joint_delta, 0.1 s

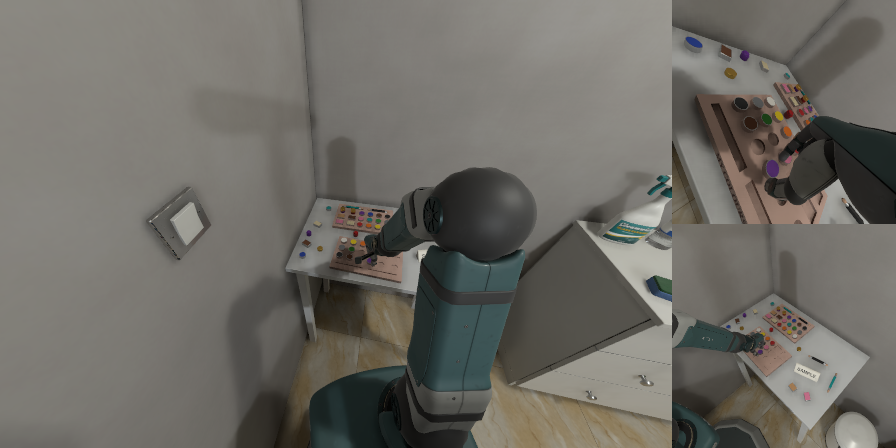R joints 7 14 134 -6 -8, 508 -45 40, 0 -9 -100, 100 -1 0, 17, tips 15 24 124, 15 69 125, 7 44 70. Torso joints 530. Base. Camera 22 160 687, 72 -11 -68, -15 -99 0

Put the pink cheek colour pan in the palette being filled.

R530481510510518505t500497500i500503500m500500501 B500500500
